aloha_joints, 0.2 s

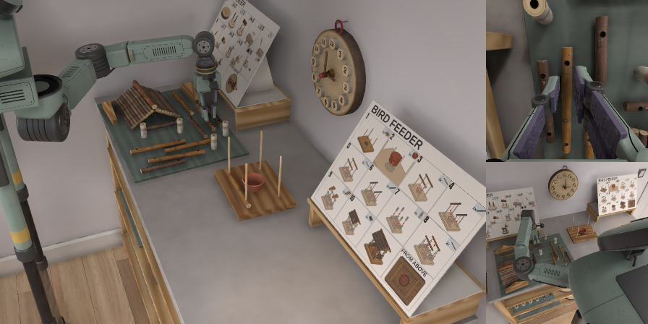R joints -65 91 83 87 84 95 68, 756 186 54, 0 -10 -99, -100 1 0, 18. Torso joints 604. Base. Camera 233 -1357 982, 32 76 -57, 92 -38 1
[-1.132, 1.590, 1.446, 1.510, 1.464, 1.655, 1.188, 0.15, 0.604, 0.000, 0.000, 0.000]

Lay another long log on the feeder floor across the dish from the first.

[-1.129, 1.588, 1.451, 1.507, 1.466, 1.656, 1.192, 0.15, 0.604, 0.000, 0.000, 0.000]
